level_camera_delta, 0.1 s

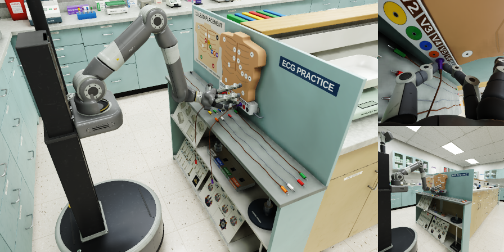R 219 715 1248, 98 19 -9, 12 -87 -49, 10, tips 0 -19 175, 30 122 159, 0 15 178, -30 126 155. Base. Camera 1580, -1 56 83, 100 2 0

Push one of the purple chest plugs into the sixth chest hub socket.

R471485492504504500510t500494500i500502499m500506500r500500501 B500500500
